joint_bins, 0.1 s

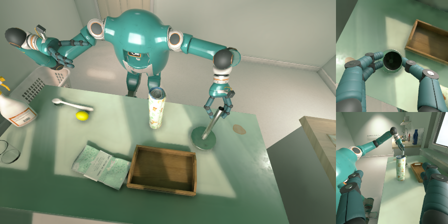R joints 62 55 19 110 129 -82 61, 438 -175 1107, -1 99 -13, 100 1 -2, 126, tips 0 -75 146, 12 74 147, -12 74 147. L joints 69 91 -12 101 -105 94 -46, 571 459 988, 48 17 -86, 32 -95 0, 35, tips 0 26 144, 12 -26 146, -12 -26 146. Torso joints 351. Camera 990 231 1511, -60 2 -80, -10 99 10

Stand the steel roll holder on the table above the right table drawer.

128 128 128 128 128 128 128 255 128 128 128 128 128 128 128 128 128 128 128 128 128 128 128 128 86 128 125 128 128 130 128 128 130 128 128
